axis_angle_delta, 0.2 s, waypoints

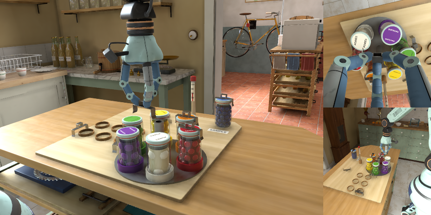R 360 -150 195, 1 1 -100, 65 76 1, 14, tips 0 -17 146, 15 10 146, -8 4 142. Base. Camera -143 -511 366, 81 51 -30, 52 -85 -4

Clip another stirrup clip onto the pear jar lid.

position: -0.9 -3.5 -1.3; rotation: -0.07 0.03 1.00 9.0; gripper: 0.0; thumb: 0.0 0.9 -0.4; index: -0.9 -1.0 -0.6; middle: 0.3 -0.1 -0.1
base: 0.0 0.0 0.0
